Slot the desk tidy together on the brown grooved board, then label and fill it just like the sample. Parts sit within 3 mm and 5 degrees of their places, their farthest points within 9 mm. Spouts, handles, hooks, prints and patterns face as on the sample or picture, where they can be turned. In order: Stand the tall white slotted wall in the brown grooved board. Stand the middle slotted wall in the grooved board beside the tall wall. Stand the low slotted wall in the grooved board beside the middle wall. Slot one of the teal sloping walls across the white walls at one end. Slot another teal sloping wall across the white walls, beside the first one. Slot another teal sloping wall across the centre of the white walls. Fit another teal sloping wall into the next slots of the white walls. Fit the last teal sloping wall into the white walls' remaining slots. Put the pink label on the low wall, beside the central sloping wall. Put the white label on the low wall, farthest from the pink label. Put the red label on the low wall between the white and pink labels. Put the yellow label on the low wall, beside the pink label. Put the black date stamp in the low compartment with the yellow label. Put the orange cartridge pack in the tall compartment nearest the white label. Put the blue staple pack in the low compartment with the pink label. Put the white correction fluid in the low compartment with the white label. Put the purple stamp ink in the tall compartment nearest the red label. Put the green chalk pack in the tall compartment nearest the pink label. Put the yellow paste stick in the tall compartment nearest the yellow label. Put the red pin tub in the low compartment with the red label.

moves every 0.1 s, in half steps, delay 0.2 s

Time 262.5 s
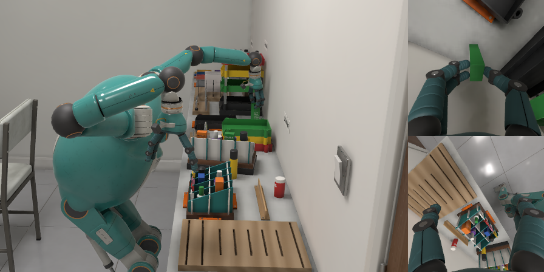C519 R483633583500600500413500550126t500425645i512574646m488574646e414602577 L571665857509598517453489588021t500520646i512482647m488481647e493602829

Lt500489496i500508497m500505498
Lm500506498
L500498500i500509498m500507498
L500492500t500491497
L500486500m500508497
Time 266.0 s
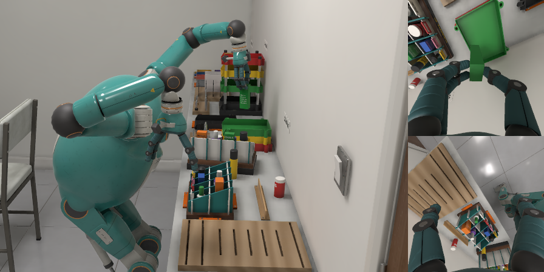C519 R483633583500600500413500550126t500425645i512574646m488574646e414602577 L547620759519598502549489587019t500519645i512483647m488482646e494578816

L474500398498528499500
L475498397500528500500
L475498397499526502500
L475500397499526502500
L475500397498526499500
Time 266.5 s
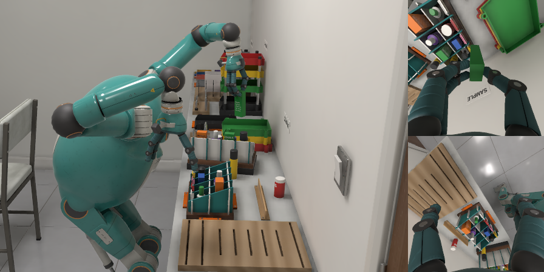C519 R483633583500600500413500550126t500425645i512574646m488574646e414602577 L540619731518598497569489572019t500519645i512483647m488482646e505574800

L475500397498526499500e524482422
L474498398500526500500e519482419
L475498397500526500500e518488416
L475500397497526501500e516494415
L475500397497526501500
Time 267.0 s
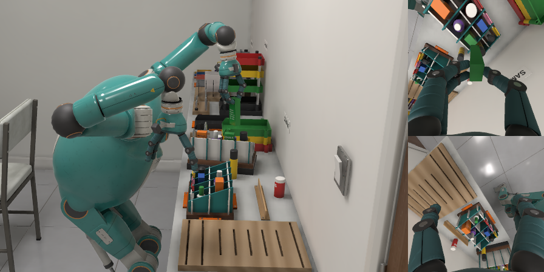C519 R483633583500600500413500550126t500425645i512574646m488574646e414602577 L533619702517598493584490553019t500519645i512483647m488482646e512570777

L475500397498526499500
L475500397500526500500
L474500398500526500500
L474508398498528499500
L478520401498528499500
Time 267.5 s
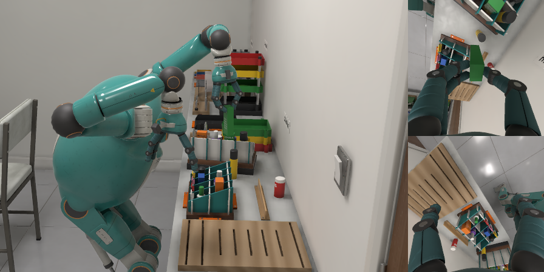C519 R483633583500600500413500550126t500425645i512574646m488574646e414602577 L527619677514598489594490533019t500519645i512483647m488482646e513570757

L478540408498528499500
L480554419498526499500
L484558434497522501500
L489556452499516502500
L495544472500510500500
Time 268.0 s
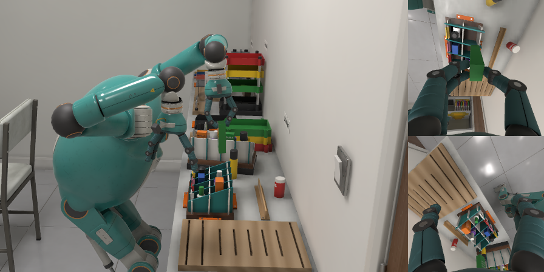C519 R483633583500600500413500550126t500425645i512574646m488574646e414602577 L520629649511598485599490505019t500519645i512483647m488482646e512579731

L498532489
L498516499
hold
hold
hold
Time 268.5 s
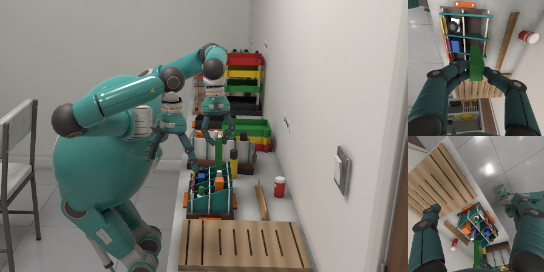C519 R483633583500600500413500550126t500425645i512574646m488574646e414602577 L518638644509598485600490499019t500519645i512483647m488482646e513583727

L504504501501498503500
L506510502501498506500
L506526502501498506500
L504542501502498504500
L500552500
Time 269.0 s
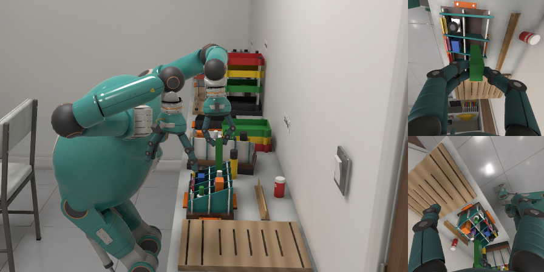C519 R483633583500600500413500550126t500425645i512574646m488574646e414602577 L519639644508599485600492500019t500519645i512483647m488482646e513584727

L498556499
L499558502
L500554500
L500546500
L500536500
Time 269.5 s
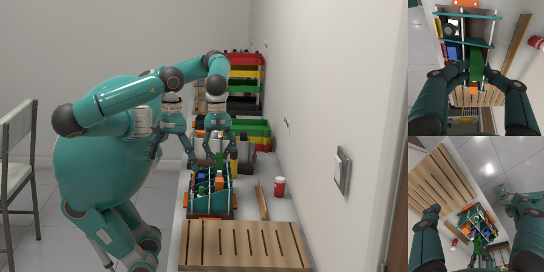C519 R483633583500600500413500550126t500425645i512574646m488574646e414602577 L519654644506599486600494501019t500519645i512483647m488482646e517591727

L500524500
L500514500
L500506500
L500502500
hold
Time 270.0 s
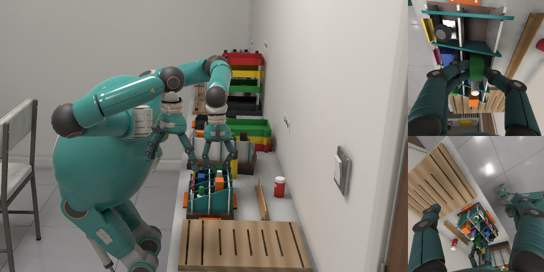C519 R483633583500600500413500550126t500425645i512574646m488574646e414602577 L519661644506599486600494501019t500519645i512483647m488482646e518594726

hold
Lt500494498i500507497m500505498
Lt500495499i500506498m500504499
Lt500496499m500503499
L500502500t500497500i500504499m500502500
Lt500499500i500501500m500501500
Lt500500499i500499500m500499500
Lt500501499i500498500m500498500
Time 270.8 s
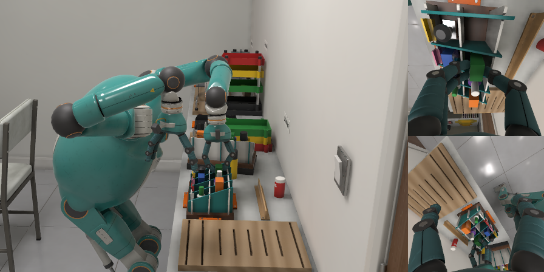C519 R483633583500600500413500550126t500425645i512574646m488574646e414602577 L519662644506599486600494501021t500520646i512483647m488482646e518594726

hold
hold
L500498500
L500488500
L500478500
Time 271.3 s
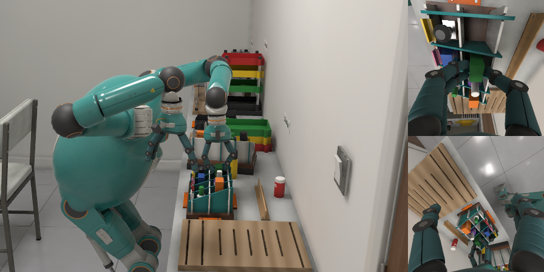C519 R483633583500600500413500550126t500425645i512574646m488574646e414602577 L519662644506599486600494501024t500521645i512481647m488480646e518594726

L500468500
L502464504t500504500i500495500m500496500
L509468523503504502500t500506501i500493500m500494500
L518476546505512503500
L526486568508518503500
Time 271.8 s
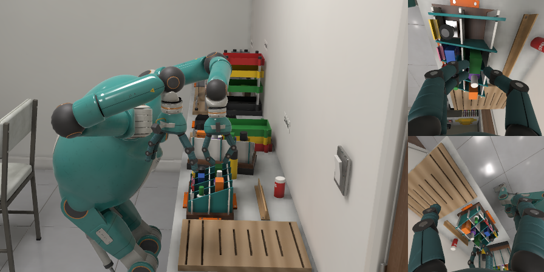C519 R483633583500600500413500550126t500425645i512574646m488574646e414602577 L520654646505599487600494500030t500524645i512477647m488477647e517591728

L534494586509522504500e524494569
L536498594509524504500
L536498597509526504500
L534498593511526505500
L532500589512524503500
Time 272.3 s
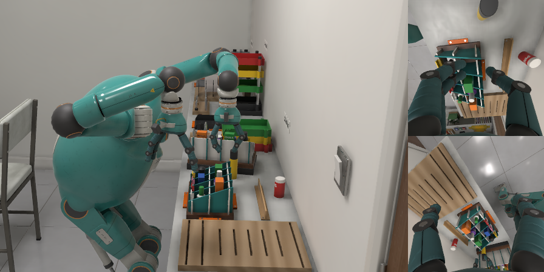C519 R483633583500600500413500550126t500425645i512574646m488574646e414602577 L529652669500600493598499479036t500527646i512474647m488474647e524590747

L528506577511518502500
L523514559507514500500
L512522532504508501500
L503524509
hold
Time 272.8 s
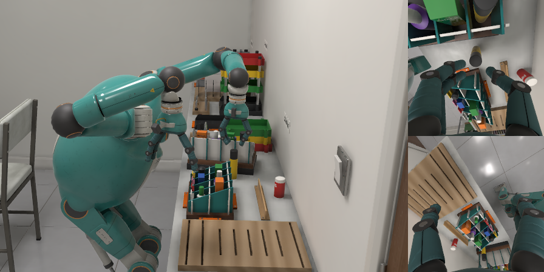C519 R483633583500600500413500550126t500425645i512574646m488574646e414602577 L535654687498600501593502464036t500527646i512474647m488474647e526592759

hold
L500500500500500500500
hold
L500502500
L499510497500502500500
L499520497
L500528500500502500500
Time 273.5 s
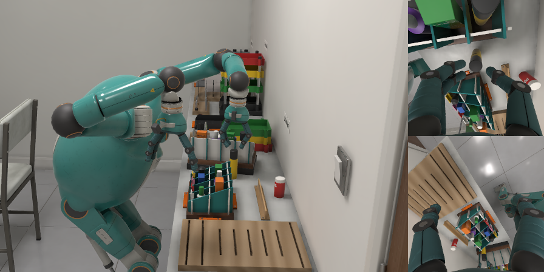C519 R483633583500600500413500550126t500425645i512574646m488574646e414602577 L535657687497600501593503463036t500527646i512474647m488474647e527594760

L500530500500502500500
L500528500
L498522499
L498512499
L500504500
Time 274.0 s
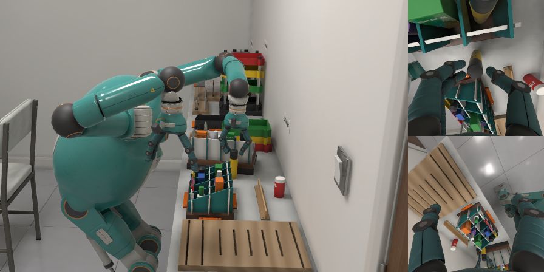C519 R483633583500600500413500550126t500425645i512574646m488574646e414602577 L535664687497600501592503462036t500527646i512474647m488474647e528597759

hold
Lt500495500i500505500m500504500
Lt500494500m500505500
Li500505500
Lt500494500i500505500m500505500
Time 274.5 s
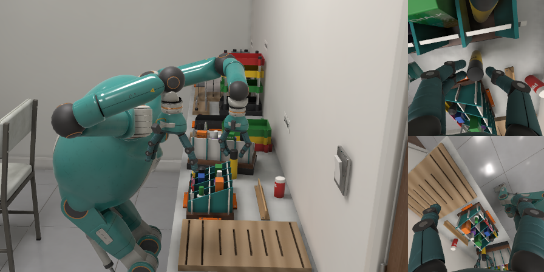C519 R483633583500600500413500550126t500425645i512574646m488574646e414602577 L535665687497600501592503462030t500524646i512477647m488476647e528598759

Lt500494500i500505500m500505500
Lt500494500i500506500m500505500
Lt500498499i500502499m500501500
Lt500493497i500506498m500504498
Lt500488495i500509497m500508497
Lt500484494i500512496m500511496
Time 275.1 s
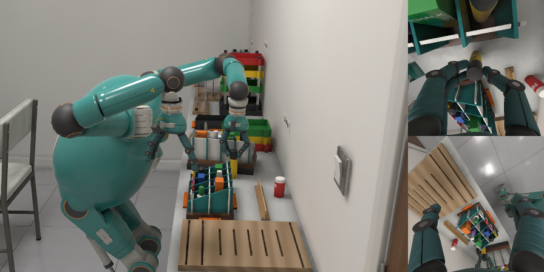C519 R483633583500600500413500550126t500425645i512574646m488574646e414602577 L535665687497600501592503462022t500520647i512480648m488480647e528598759

Lt500485494
L500494500i500513496
L500486500
L500482500
L500484500
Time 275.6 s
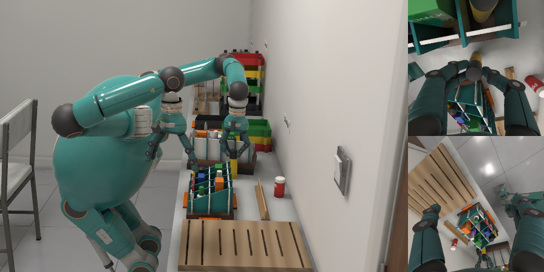C519 R483633583500600500413500550126t500425645i512574646m488574646e414602577 L535664687497600501592503462020t500518645i512480647m488481646e528597760

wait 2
L500500500
hold
L500498500
L498488499500498500500
L499476497500494500500
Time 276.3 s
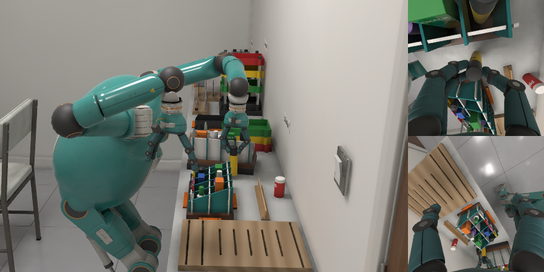C519 R483633583500600500413500550126t500425645i512574646m488574646e414602577 L535661687497600501592503462020t500518645i512480647m488481646e528596760

L498464496500486500500
L497456493500478500500e487468494
L495444489500472500500
L493440486500466500500
L488444478500464500500
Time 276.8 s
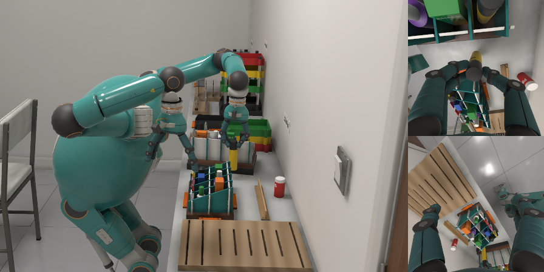C519 R483633583500600500413500550126t500425645i512574646m488574646e414602577 L535653685497600501596503474020t500518645i512480647m488481646e525589758

L486452471500464500500
L480460462500464500500
L477470456502464501500
L472478448500464500500
L470484444500464500500
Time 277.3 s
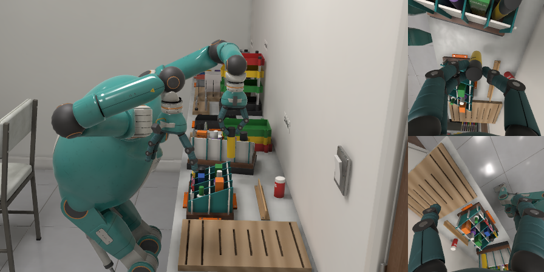C519 R483633583500600500413500550126t500425645i512574646m488574646e414602577 L530639678497600500600503508020t500518645i512480647m488481646e520582750

L469486443500464500500
L469488443500466500500
L472492448500470500500
L479498457500474500500
L488510475498484499500
